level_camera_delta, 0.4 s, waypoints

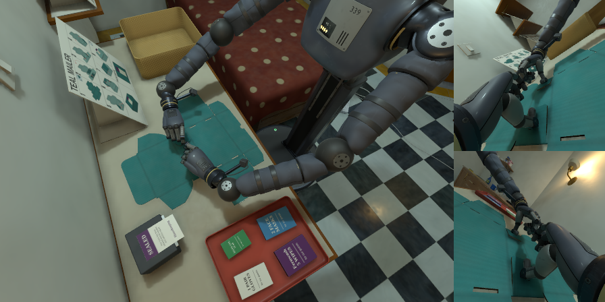R -146 681 403, 18 78 -60, 24 -63 -74, 28, tips 15 17 106, 16 77 107, 6 43 75, -10 40 67, -22 39 60. L -111 681 345, -46 78 43, 55 63 -54, 27, tips 16 -17 107, 16 -76 107, 6 -43 74, -10 -40 66, -21 -39 60. Camera 1513, 3 88 48, 100 -3 0

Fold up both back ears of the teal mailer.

R480450530531502508501t501500500i500500500m500500500r500500500l501500500 L505480490489500488499t502500499i500500500m500500500r500500499l500501500
